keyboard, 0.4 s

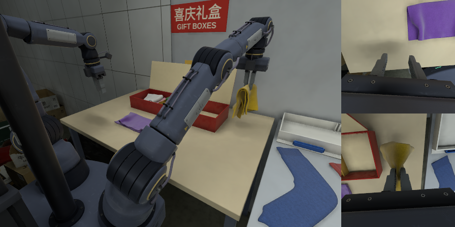R 321 221 698, -1 100 1, 82 1 -57, 9. L -351 253 811, 6 100 6, 70 0 -71, 46. Base. Camera 433, -1 44 90, 100 3 0

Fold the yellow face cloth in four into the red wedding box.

R> d20 r8 s15 x3
